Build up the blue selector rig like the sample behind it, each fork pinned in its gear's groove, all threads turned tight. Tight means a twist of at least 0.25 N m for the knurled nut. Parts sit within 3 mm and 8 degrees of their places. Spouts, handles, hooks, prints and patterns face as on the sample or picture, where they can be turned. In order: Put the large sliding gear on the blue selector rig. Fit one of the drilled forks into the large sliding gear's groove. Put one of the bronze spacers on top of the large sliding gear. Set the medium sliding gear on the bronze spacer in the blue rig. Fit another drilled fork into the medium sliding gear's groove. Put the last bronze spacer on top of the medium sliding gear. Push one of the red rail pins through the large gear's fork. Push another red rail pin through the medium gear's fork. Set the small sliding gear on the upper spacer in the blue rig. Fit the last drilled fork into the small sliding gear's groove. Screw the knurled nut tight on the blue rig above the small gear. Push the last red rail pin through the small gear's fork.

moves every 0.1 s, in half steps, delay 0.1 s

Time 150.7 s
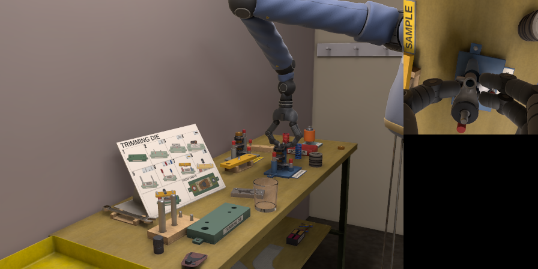C513 R586617706495600500590504456026t500475659i515522660m485523661e539465635

R504478502
R509464504502500501500
R521454513506498500500t500496500i500505500m500504500
R541450528515494500500
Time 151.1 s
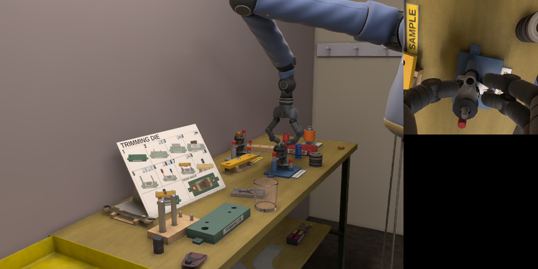C513 R588611707495600501590505456032t500472659i515526661m485527661e540461634

R560456544527488498500
R579468561539478494500e491538481
R595480574546470489500e482572482
R605490580547462480500e476606484
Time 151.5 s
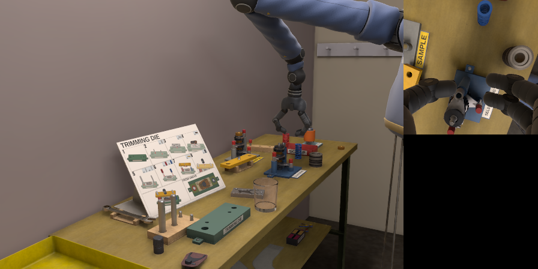C513 R602603719496597523595511470039t500469659i515531661m485530661e539466631

R608498585542458472500e481620505
R607506587529456466500e490612546
R608512590515456463500e500598584
R611516593503456460500e512580613
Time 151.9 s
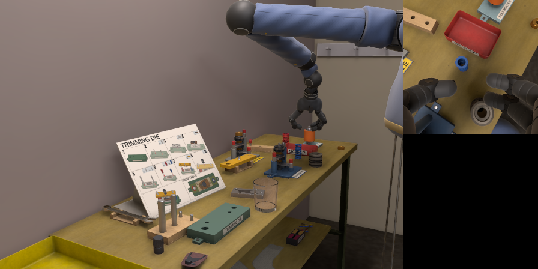C513 R624603738504589546600494502040t500469659i515531661m485530661e537487643

R608518590496458462500e522560626
R602520583490460466500
R592520575484462472500e542548630
R590522571479464478500e551558633
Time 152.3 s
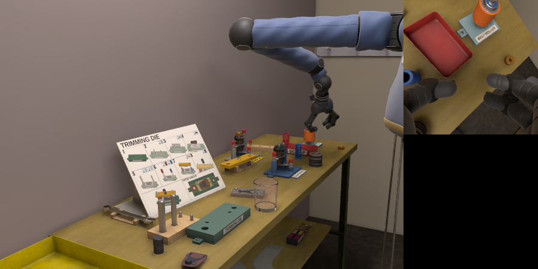C513 R646608757514589544589470533040t500469659i515531661m485530661e545497672

R582526568476468484500e560544633
R582532568477472488500
R583542567477476493500
R574544561482480497500
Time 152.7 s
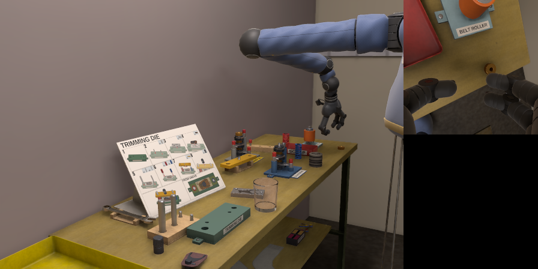C513 R664615772516594531575468557040t500469659i515531661m485530661e560505700

R559548546487486499500
R536538528494494500500
R517524511
R506510500
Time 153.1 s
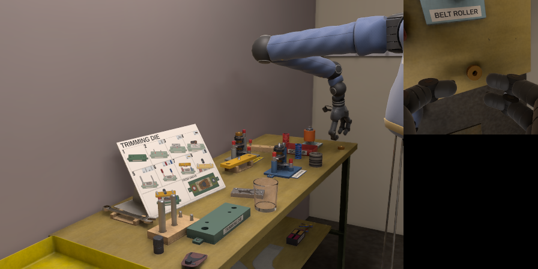C513 R674625781515596524570472566040t500469659i515531661m485530661e569511712

R503502497
hold
hold
R506508502497500503500
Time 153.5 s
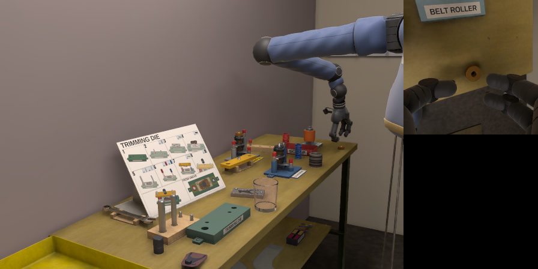C513 R675626781515596525570472566040t500469659i515531661m485530661e570511712

R508518508491500505500
R513530516480500511500
R516538519471500518500
R515538517473500517500
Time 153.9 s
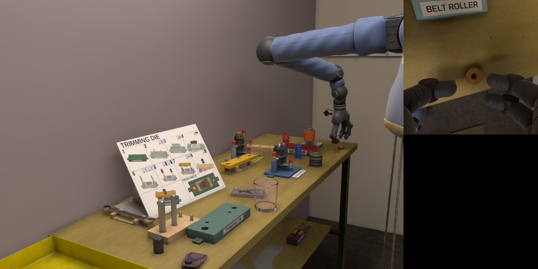C513 R677632783510598514571483568040t500469659i515531661m485530661e582511724

R511536511481500514500
R503528503
R501522498t500507500i500495500m500495500
R500516496500500500500t500508500m500494500
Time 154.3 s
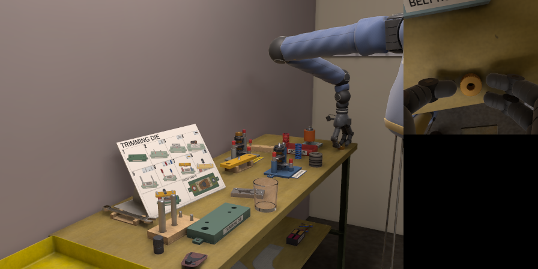C513 R678640785502600503572497569040t500469659i515531661m485530661e590512731

R503510497i500494500
R503506499i500494499m500494499
Rt500501500i500494499m500494499
Rt500496500i500494499m500499499
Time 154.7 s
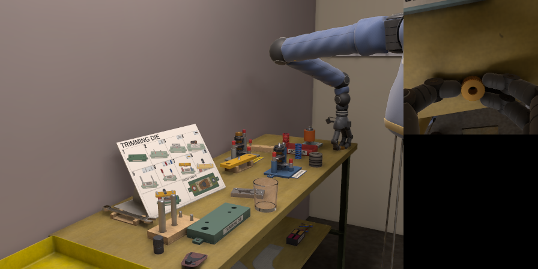C513 R678642785502600502572497569026t500476658i515524660m485524660e591512732

Rt500497500i500499500m500499500
Rt500501499i500499499m500498499
Rt500505499i500498499m500496499
Rt500506498m500496498
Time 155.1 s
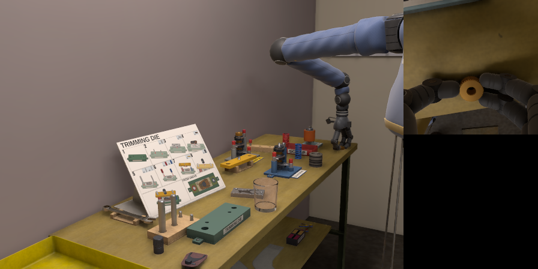C513 R678642785502600502572497569025t500474657i515522660m485522660e591512732

Rt500506498i500495498m500495498
Rm500494498
Rt500505499
hold
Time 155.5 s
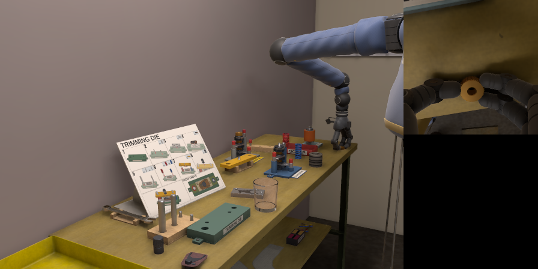C513 R678642785502600502572497569023t500476657i515521659m485522660e591512732

hold
R501492498
R502484496
R495470491503498499500
R487456484505498498500
R471444466513496495500
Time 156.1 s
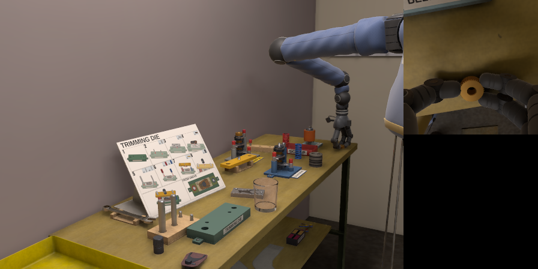C513 R676639784502600504571496570023t500476658i515521660m485522660e587510729

R455438451519492491500e412476420
R449446446524490488500e401472403
R450456449525488487500e407484395
R451462450525488487500
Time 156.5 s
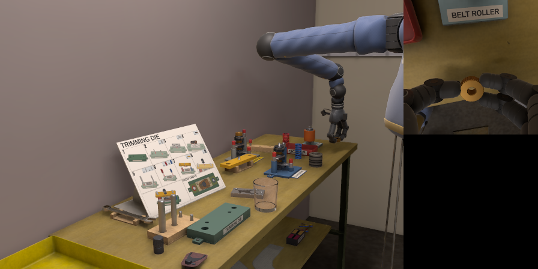C513 R667627775509598519566480572023t500476658i515521660m485522660e567505709

R450466449525484487500
R447468446522482488500
R446468443521480487500
R436464435518476488500
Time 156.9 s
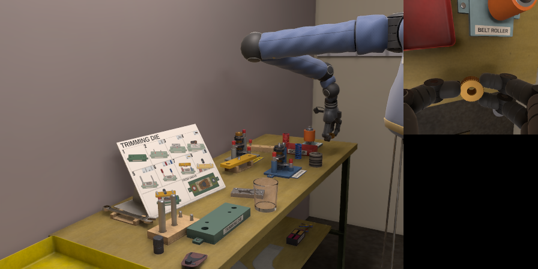C513 R655620765514592537555462574023t500476658i515521660m485522660e549508680

R429462425513472490500e445504350
R418460416508468492500e453482351
R411460411500466494500e461464358
R407462410498464495500e472458363
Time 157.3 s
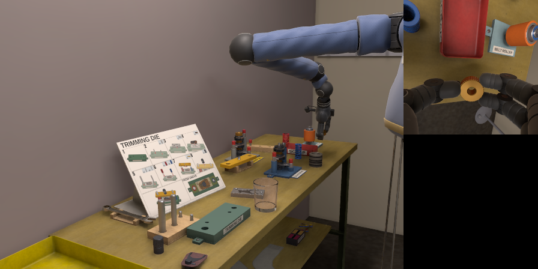C513 R638612749511587547534452581023t500476658i515521660m485522660e538505648

R407464410498462495500e480450364
R407468410495462496500
R405468409491462496500
R405472411482464497500
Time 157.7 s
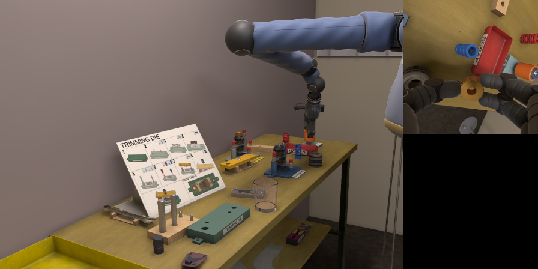C513 R617605730501588547509453588023t500476658i515521660m485522660e535492620

R402476412469466496500e512386461
R405484415461470495500e515382489
R406490418455474494500
R414498426457480493500
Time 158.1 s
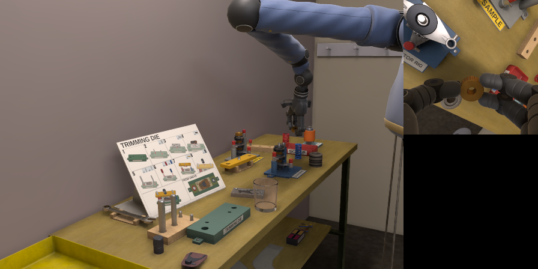C513 R596601711496596526485473595023t500476658i515521660m485522660e538470612

R427508435466486493500
R445518449476492495500
R462524465486496498500
R482524482
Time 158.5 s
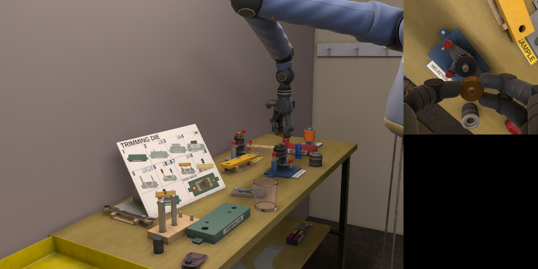C513 R582605698499600505475495597023t500476658i515521660m485522660e539467609

R495518491497500501500
R502510496
hold
hold
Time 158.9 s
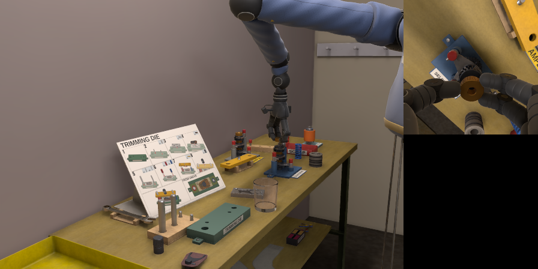C513 R580609697499600503475496597023t500476658i515521660m485522660e538469609

hold
R503500499
R503502499
R503504499501500498500
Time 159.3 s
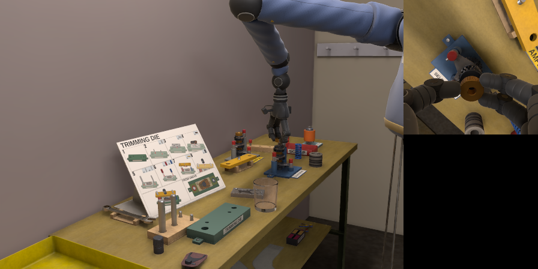C513 R580609697499600503475496597023t500476658i515521660m485522660e538470609

R503504499
R503504497
R502504496e500504511
R501506498
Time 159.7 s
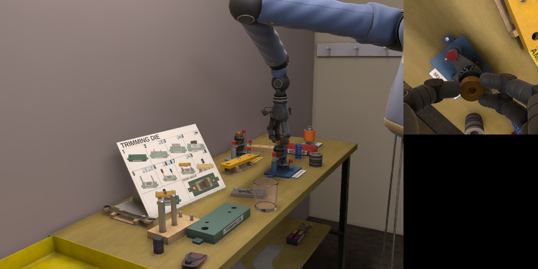C513 R580611697500600504475497597023t500476658i515521660m485522660e538471609

R501506498
R503504499
R503502499
hold
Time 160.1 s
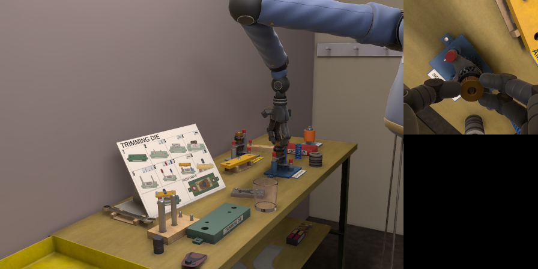C513 R580613697500600503475497597023t500476658i515521660m485522660e538472610

R502498496
hold
hold
R503496499
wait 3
R501498498500526500500
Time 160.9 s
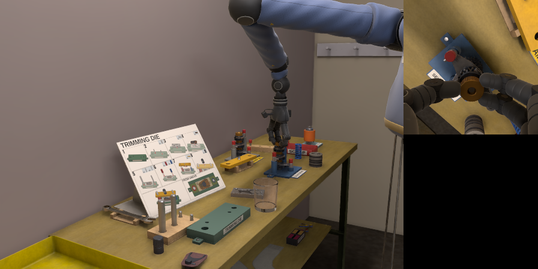C513 R580613697500600504475496597023t500476658i515521660m485522660e538472610

R499498497500554500500
R499498497500574500500e503488514
R499498497500586500500
R501498498500594500500
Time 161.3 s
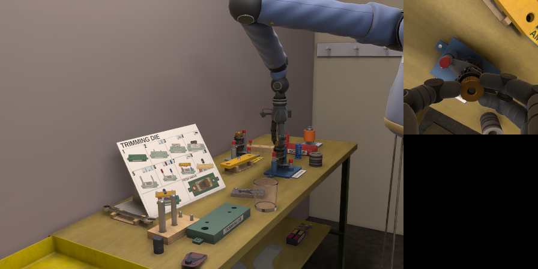C513 R580613697501600503517497599023t500476658i515521659m485522660e538469611

R501498498500598500500t500506498i500495499m500493497e502486516
R501498498500598500500
R501498498500598500500e503482525
R501498498500598500500
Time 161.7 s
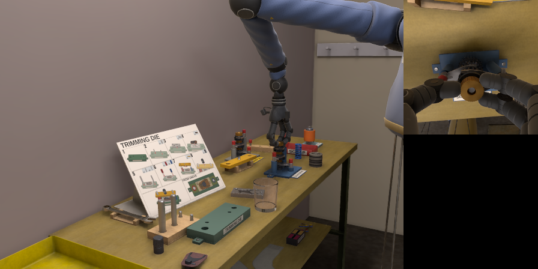C513 R580613697502600502577497563023t500476658i515521660m485522660e539465615

R501498498500598500500
R501498498500598500500e505480530
R501498498500600500500
R503498499500598500500
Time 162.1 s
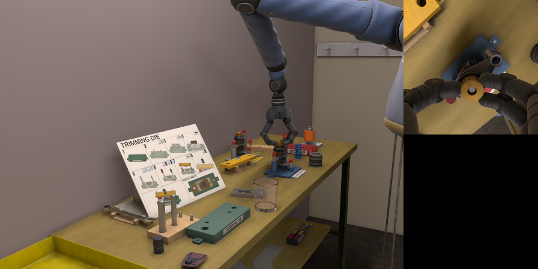C513 R580613697502600499600498495023t500476658i515521660m485522660e540460620

R503498499500598500500e505482530
R503498499500600500500
R503498499500600500500e506480533
R503498497502600501500
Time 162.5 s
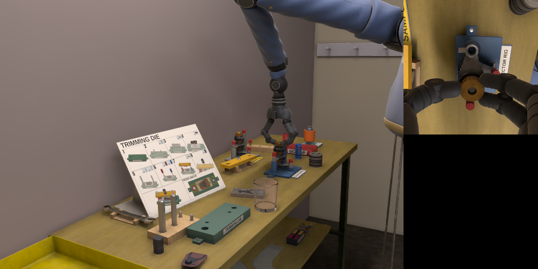C513 R580613698501600498570498429023t500476658i515521660m485522660e541455626

R502498496502598501500e508482527
R502498496500598500500
R502498496500598500500
R503498497500600500500
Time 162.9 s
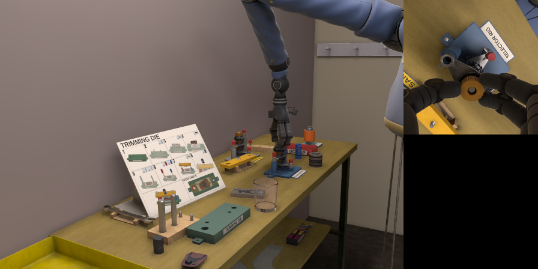C513 R581613698499600498505498400023t500476658i515521660m485522660e543451630

R502498496500598500500e508482523
R502498496500596500500
R502498496500596500500
R502498496500598500500e507486516
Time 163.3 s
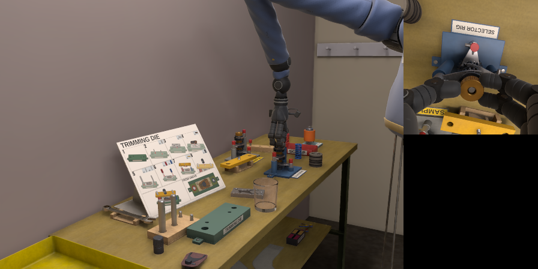C513 R581613697497600499437498422023t500476658i515521660m485521660e545447633

R502498496500596500500
R502498496500594500500
R502498496500588500500
R502498496502582501500t500505498e506490511
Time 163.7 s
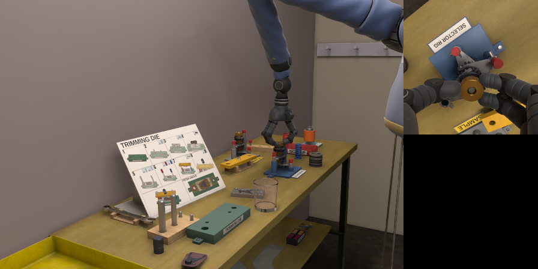C513 R581613697497600501402497481023t500476658i515521660m485521660e546443635

R502498496500560500500t500502499i500498499m500497498
R502498496500528500500t500499500i500501500m500501500
Rt500499500i500502500m500502500
Rt500497500i500503500m500503500
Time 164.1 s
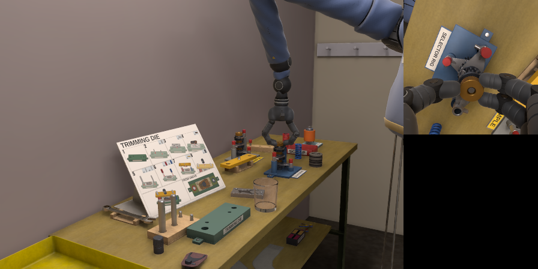C513 R581613697497600502401497516025t500475658i515521660m485522660e547441636

Rt500498500
hold
Ri500502500m500501500
R503496499t500501500
R503496499500484500500t500498501i500504500m500503500
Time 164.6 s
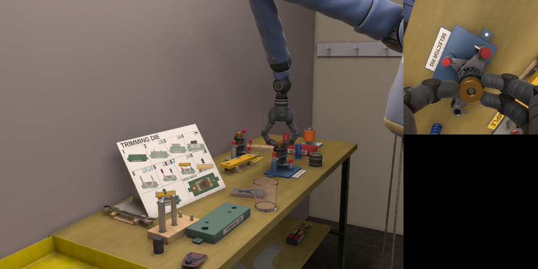C513 R581613697497600502401497516030t500472658i515524660m485525660e547442636

R502496501500458500500
R502496501500434500500e481544477
R503496499500418500500e476558464
R501498498500408500500
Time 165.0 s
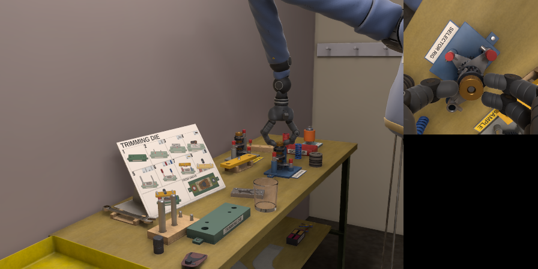C513 R581613697497600501402497480034t500471659i515527660m485527660e544448631

R500498500499404502500
R502498501499404502500
R502498501500404500500
R501496498500402500500e493520491
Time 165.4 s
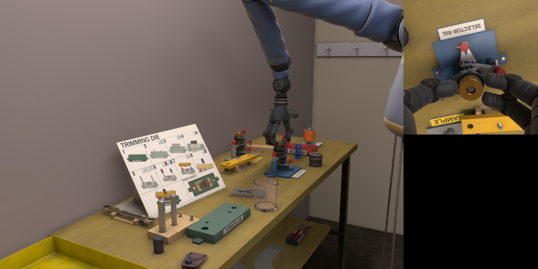C513 R580613698497600499438497422035t500471659i515528660m485527660e542453628

R502496496500400500500
R501496498502402501500
R501498498500402500500e492526488
R502498496500402500500
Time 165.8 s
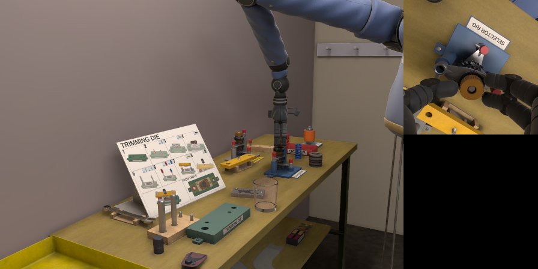C513 R580613697499600498507498400035t500471659i515528660m485527660e541457625

R501498498500402500500
R501498498500404500500e493526484
R501496498499402502500
R502498496499402502500
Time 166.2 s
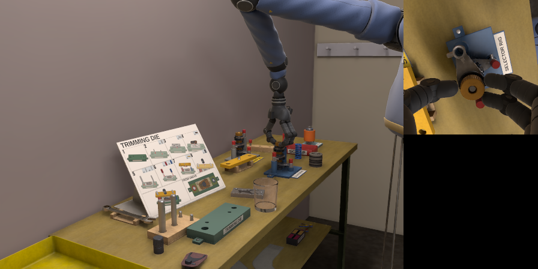C513 R580613697501600498571498430035t500471659i515528660m485527660e539462621

R502498496500402500500e494528478
R502496496502400501500
R502496494502402501500
R504498495500402500500e496526483
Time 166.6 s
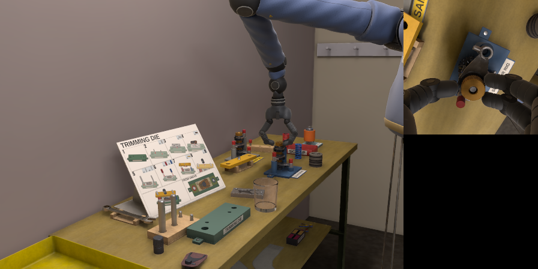C513 R580613697502600500600498496035t500471659i515528660m485527660e538467614

R503498499500402500500
R503498499500402500500
R503498497500402500500e497524486
R504496495500402500500
